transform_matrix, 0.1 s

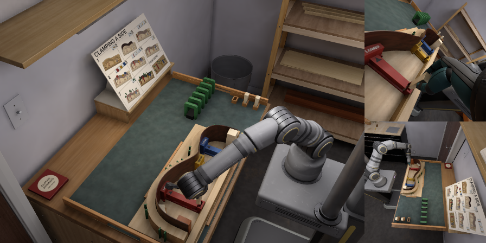R 357 292 130, 0 0 -100, 0 -100 0, 9, tips 12 24 104, 13 54 105, 5 38 53. Base. Camera 125 910 1105, 31 -65 -69, -90 -44 1
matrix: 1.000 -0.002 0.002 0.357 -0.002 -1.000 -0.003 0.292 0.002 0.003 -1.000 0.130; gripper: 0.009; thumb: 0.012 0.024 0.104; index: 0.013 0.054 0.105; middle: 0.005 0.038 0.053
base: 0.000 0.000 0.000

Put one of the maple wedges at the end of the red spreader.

matrix: 1.000 0.003 0.001 0.356 0.003 -1.000 0.020 0.290 0.001 -0.020 -1.000 0.128; gripper: 0.000; thumb: 0.015 0.045 0.096; index: 0.017 0.033 0.097; middle: 0.005 0.037 0.054
